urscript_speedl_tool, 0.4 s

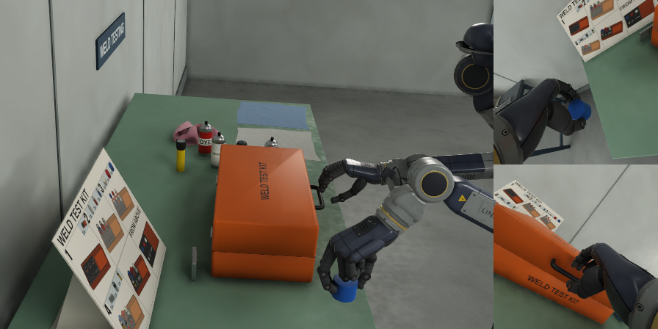R 264 706 1465, -68 73 0, -73 -68 0, 30, tips 15 25 124, 21 70 125, 4 70 125, -12 69 121, -28 72 109. L 219 625 939, 0 100 0, 98 0 18, 37, tips 15 -21 124, 24 -72 125, 6 -72 126, -10 -43 56, -22 -42 51. Base. Camera 837, 3 40 92, 100 -7 0

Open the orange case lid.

speedl(in_tool([0.000, 0.004, 0.052, 0.00, 0.00, 0.00]), a=5) # right
rq_move(192) # right
set_thumb([-0.001, -0.009, 0.003]) # right
set_index([0.000, -0.003, 0.000]) # right
set_middle([0.000, -0.005, 0.001]) # right
set_ring([0.000, 0.000, 0.000]) # right
set_little([0.000, 0.000, 0.000]) # right
speedl(in_tool([0.000, 0.000, 0.000, 0.00, 0.00, 0.00]), a=5) # left
rq_move(197) # left
set_thumb([0.000, 0.000, 0.000]) # left
set_index([0.000, 0.000, 0.000]) # left
set_middle([0.000, 0.000, 0.000]) # left
set_ring([0.000, 0.000, 0.000]) # left
set_little([0.000, 0.000, 0.000]) # left
set_base([0.000, 0.000, 0.000])
